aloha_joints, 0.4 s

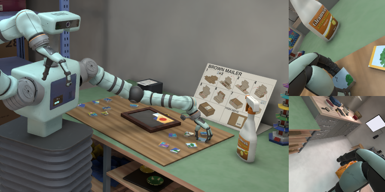R joints 34 134 0 98 155 -91 42, 364 -392 505, 0 0 -100, 100 0 0, 81, tips 13 -10 103, 18 89 104, 3 90 105. L joints 44 45 -13 53 65 -65 15, 626 462 21, 0 0 -100, -100 -7 0, 37, tips 13 -15 105, 18 -64 105, 4 -65 105. Torso joints 286. Base. Camera 1137 -1366 874, -40 86 -32, 90 44 5
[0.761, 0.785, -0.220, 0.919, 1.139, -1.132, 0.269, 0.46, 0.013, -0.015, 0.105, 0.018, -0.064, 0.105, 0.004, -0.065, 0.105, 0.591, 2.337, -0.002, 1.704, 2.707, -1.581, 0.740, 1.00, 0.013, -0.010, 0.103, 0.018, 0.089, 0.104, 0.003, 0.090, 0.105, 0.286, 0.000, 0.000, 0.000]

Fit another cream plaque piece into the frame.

[0.757, 0.794, -0.217, 0.946, 1.145, -1.153, 0.289, 0.26, 0.014, -0.026, 0.103, 0.017, -0.056, 0.104, 0.004, -0.060, 0.105, 0.592, 2.337, -0.003, 1.704, 2.707, -1.581, 0.740, 1.00, 0.013, -0.010, 0.103, 0.018, 0.089, 0.104, 0.003, 0.090, 0.105, 0.286, 0.000, 0.000, 0.000]
